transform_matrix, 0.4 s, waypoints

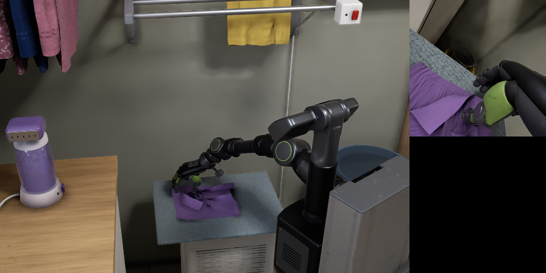R 668 -26 67, 9 10 -99, 64 76 14, 44, tips 16 20 114, 26 80 113, 7 80 115, -12 46 63, -26 44 58. Camera -578 814 1149, 70 -52 -50, -60 -80 -1
matrix: -0.766 0.636 0.093 0.668 0.643 0.760 0.100 -0.026 -0.007 0.136 -0.991 0.067; gripper: 0.044; thumb: 0.016 0.020 0.114; index: 0.026 0.080 0.113; middle: 0.007 0.080 0.115; ring: -0.012 0.046 0.063; little: -0.026 0.044 0.058

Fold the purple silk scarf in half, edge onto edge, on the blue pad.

matrix: -0.700 0.694 0.167 0.640 0.714 0.686 0.142 -0.032 -0.016 0.219 -0.976 0.102; middle: 0.007 0.081 0.115; little: -0.025 0.044 0.058
